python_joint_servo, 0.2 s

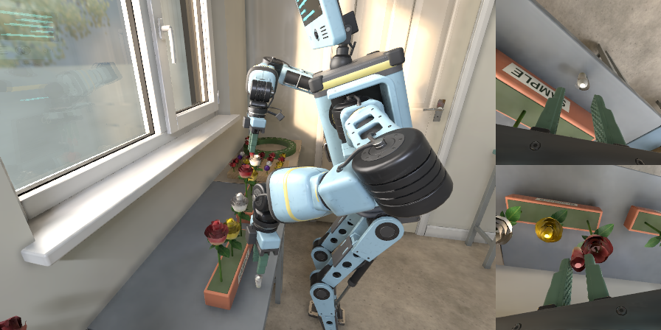R joints 129 0 -98 104 -83 75 -103, 366 92 287, 15 7 -99, -42 91 0, 18. L joints 89 98 -108 135 54 -60 77, 260 439 79, 13 7 -99, -48 88 0, 35. Torso joints 463. Base. Camera 135 946 590, 26 -89 -39, -96 -27 -3
right.servo_j([2.243, 0.008, -1.719, 1.811, -1.442, 1.317, -1.793])
right.gripper.move(0.018)
left.servo_j([1.561, 1.717, -1.890, 2.359, 0.935, -1.041, 1.337])
left.gripper.move(0.035)
torso.move(0.463)
base.move(0.000, 0.000, 0.000)

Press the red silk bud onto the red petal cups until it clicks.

right.gripper.move(0.008)
left.servo_j([1.535, 1.705, -1.921, 2.345, 0.853, -1.004, 1.409])
